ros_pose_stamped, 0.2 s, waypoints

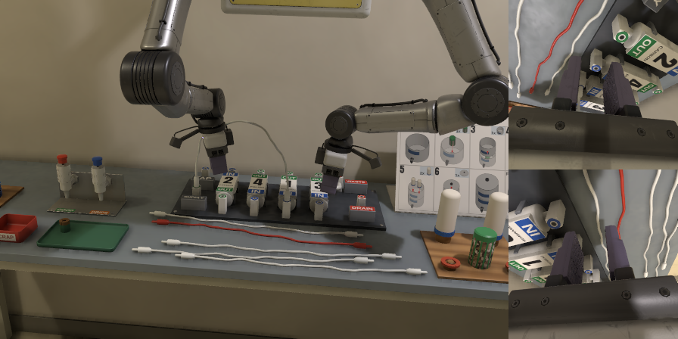R 61 -107 136, 1 13 -99, -100 9 0, 28. L 78 182 163, 4 -15 -99, 95 30 0, 28. Base. Camera -1172 -33 678, 92 9 -38, 11 -99 2
right_pose: {position: {x: 0.0611, y: -0.1072, z: 0.1358}, orientation: {x: -0.672, y: 0.738, z: 0.042, w: 0.047}}
right_gripper: {position: 0.0282}
left_pose: {position: {x: 0.0777, y: 0.1822, z: 0.1628}, orientation: {x: 0.588, y: 0.805, z: -0.047, w: 0.061}}
left_gripper: {position: 0.0282}
base: {forward: 0.0000, left: 0.0000, turn_left: 0.000}

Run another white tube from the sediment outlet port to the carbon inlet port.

right_pose: {position: {x: 0.0414, y: -0.1241, z: 0.1342}, orientation: {x: -0.682, y: 0.731, z: -0.011, w: -0.010}}
left_pose: {position: {x: 0.0499, y: 0.1531, z: 0.1769}, orientation: {x: 0.610, y: 0.792, z: -0.002, w: -0.002}}
base: {forward: 0.0001, left: -0.0001, turn_left: 0.000}
